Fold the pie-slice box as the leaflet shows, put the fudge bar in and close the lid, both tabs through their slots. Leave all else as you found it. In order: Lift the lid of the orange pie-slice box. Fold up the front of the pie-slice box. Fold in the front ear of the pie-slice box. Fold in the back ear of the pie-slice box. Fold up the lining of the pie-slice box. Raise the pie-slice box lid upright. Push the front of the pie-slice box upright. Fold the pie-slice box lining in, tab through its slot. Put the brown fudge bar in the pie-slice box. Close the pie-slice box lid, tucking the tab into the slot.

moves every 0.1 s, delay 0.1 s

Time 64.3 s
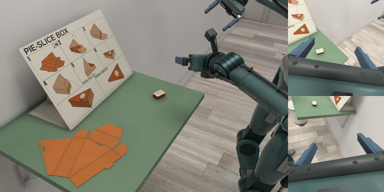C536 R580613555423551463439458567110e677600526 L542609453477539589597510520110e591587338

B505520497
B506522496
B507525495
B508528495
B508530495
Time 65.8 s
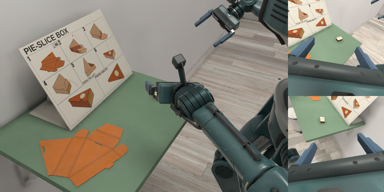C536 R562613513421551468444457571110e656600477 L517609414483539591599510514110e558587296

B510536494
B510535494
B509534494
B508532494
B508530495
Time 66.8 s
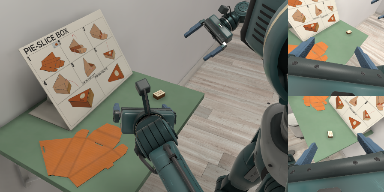C536 R547613486419551471447458573110e640600446 L498609388487539591599510510110e534587268

B503512498
B502509499
B501505499
hold
hold
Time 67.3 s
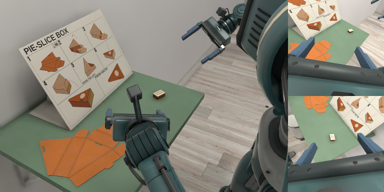C536 R544613480419552472447457574110e637600440 L495609383488538591599510509110e530587263

hold
hold
hold
hold
R498501500501500500500
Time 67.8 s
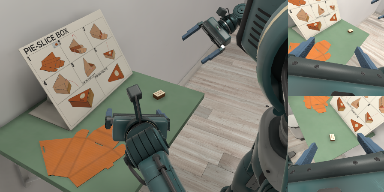C536 R544613481419551472447457574110e637600440 L495609383488539591599510509110e530587263

R496504500503500500500
R493506500505500500500
R490508500507500501500
R487510500509500501500
R484511500511500501500
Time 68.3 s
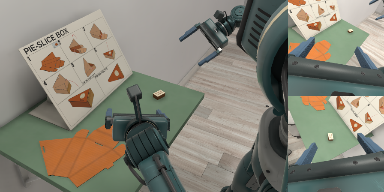C536 R542615481419553475447453571110e636601439 L495609383488539591599510509110e530587263

R481511500514500501500
R478511499516500502500
R476510497519499503500
R473507496521498503500
R470503495523498504500
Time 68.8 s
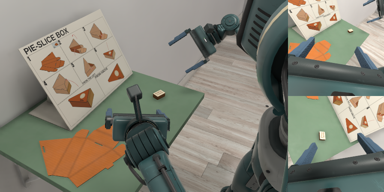C536 R530621480417555490449433554110e631605435 L495609383488539591599510509110e530587263

R467498494526497505500e488507492
R464492491529496506500e487507492
R462484488531496508500e484508491
R460475485533496510500e482508490
R458466482536495511500e480508492
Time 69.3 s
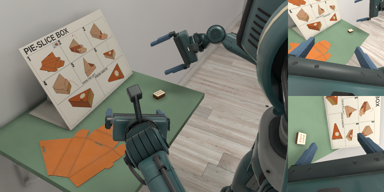C536 R511619475412545511455411509110e623609431 L495609383488539591599510509110e530587263

R457455478538495513500e477507494
R457445474540495515500e475507498
R458436470543496518500e472507504
R460428463546496520500e468506510
R463423455549495522500e464504517
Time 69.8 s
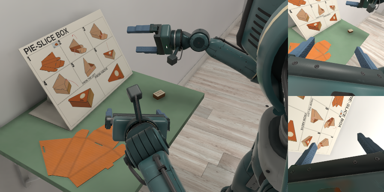C536 R488592462403506523481422440110e610613429 L495609383488539591599510509110e530587263

R469421445552495524500e460501525
R477425436554496526500e457498532
R485434427556496527500e456493536
R494448421557495528500e457487537
R502465419556495529500
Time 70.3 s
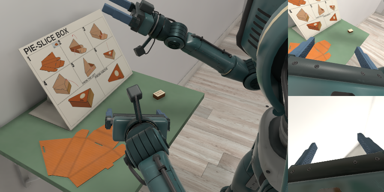C536 R473551430413451491506508401110e587613442 L495609383488539591599510509110e530587263

R507484419556494529500
R510503424556494529500e463475535
R511521435554495528500e467474530
R510535447552495527500e471471529
R507545462550494525500e474469528
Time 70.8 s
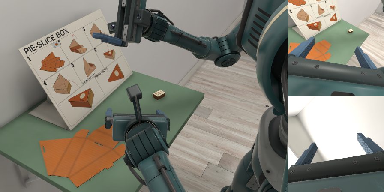C536 R477545387448456427482589459110e566601459 L495609383488539591599510509110e530587263

R502552477549495523500e476468526
R497555491547495521500e480469523
R493553505544495519500e483469520
R490551516541496517500e486470518
R488546525538497515500e489472516
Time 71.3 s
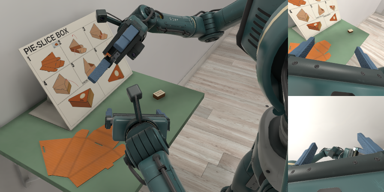C536 R477572377464516408443574535110e554585472 L495609383488538591599510509110e530587263

R486540531535497513500e491474514
R486533534531498511500e492476512
R486526535528499509500
R487520534524499507500
R489515531520499505500
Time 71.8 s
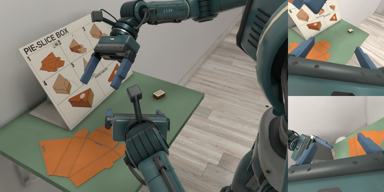C536 R470593393458559431428525565110e550572479 L495609383488539591599510509110e530587263

R492511526516500504500
R494507520512500503500
R496504513508500502500
R497502506504500501500
hold
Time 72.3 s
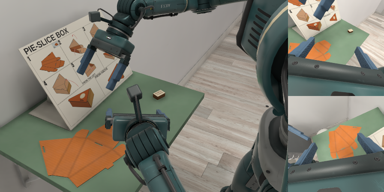C536 R465598406453573449427501568110e549566481 L495609383488539591599510509110e530587263

hold
hold
R500501500 L500501500
R500505500e500502501 L500506500e500505500
R500512500e500509501 L500512500e500512500
R500518500e500517500 L500518500e500518500
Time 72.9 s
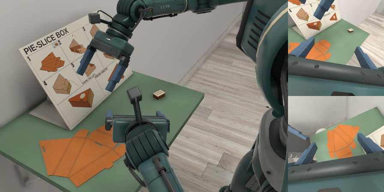C536 R465599407453573450427500568110e549567481 L495610383488539591599510509110e530588263

R500523500e500522500 L500523500e500521500
R500526500e501524499 L500526500e501522500
R500524500e500522500 L500523500e501521500
R500520500e500520500 L500520500e500520500
R500520500e500520500 L500520500e500520500
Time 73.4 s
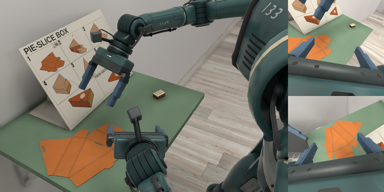C536 R465611407453573450427500568110e549578481 L495622383488538591599510509110e530599264

R500520500e500520500 L500520500e500520500
R500520500e500520500 L500520500e500520500
R500520500e500520500 L500520500e500520500
R500519500e500520500 L500519500e500520500
R500520500e500520500 L500520500e500520500
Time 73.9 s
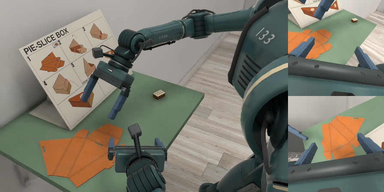C536 R465624407453573450427500568110e549589481 L495634383488538591599510509110e530610264

R501519500e500519500 L500519500e500520500
R501519500e500520500 L500519500e500520500
R500518500e499520500 L500519500e500520500
R500515500e498518500 L500515500e499519499
R500509500e499511500 L500508500e499513499
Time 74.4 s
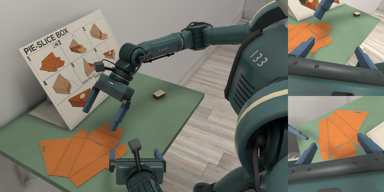C536 R465634407453573450427500568110e549600481 L495645383488539591599510509110e530621264

hold
hold
hold
R500501500
hold
R499497499500500500460 L491497500498498499460
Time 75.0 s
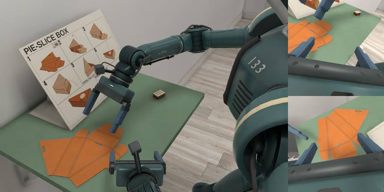C536 R465635407453573450427500568110e549603482 L495646383488538591599510509110e530624263

R498491498500500500460 L471488499494495496500
R496488497500500500460 L455481499491492494500
R495489496500500500460 L450480499489491493500
R495495496500501499460 L449484498489490492500
R496505497500501500460 L447489498489490492500
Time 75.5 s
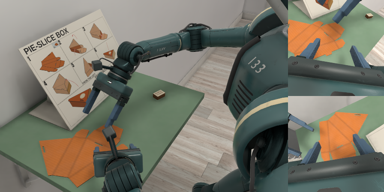C536 R464631405453573450427500568083e546601481 L478639383482551584598503518078e521625270

R498513497500500500460 L446497498489490493500
R498516497500500500460 L447505498489490493500
R498516498500500500460 L447511498489490492500
R498516498500500500460 L447513498489490493500e471489530
R498513498500500500462 L458511498491492495500
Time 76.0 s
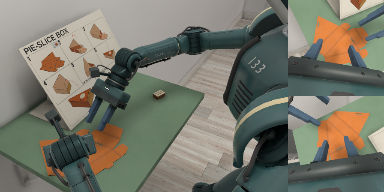C536 R462637404453573451427500569038e546604479 L449639382477570568593495537070e503623286

L479506498495496497500
hold
hold
hold
hold
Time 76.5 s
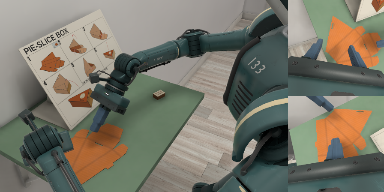C536 R462640403453573451427500569000e545605478 L438642381477577560590493544070e497620293

R497517494 L503504500
R494533489 L506509500
R495535489 L506511501
R497528493 L506510501
R499520497500501501500 L507510500
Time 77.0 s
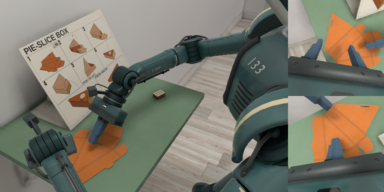C536 R460651400454573451427500569000e544610474 L439645381477577560590493544070e498621292

R501514500 L507511500
R506510501 L507511500500500501500
R512510502 L506511501
R517510502 L506510500
R519510502 L507510500e508508500
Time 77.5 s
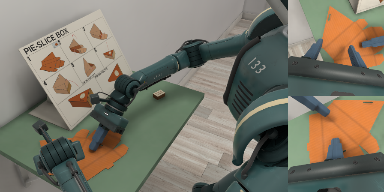C536 R461655399451571450428499569000e546613473 L443651381476576560590494544070e502624290

R518510502 L506511500e509510502
R517511502 L506511501e510511503
R512511502 L503513501e511513506
R508512501 L500515500e511513507
L500511500e507508505
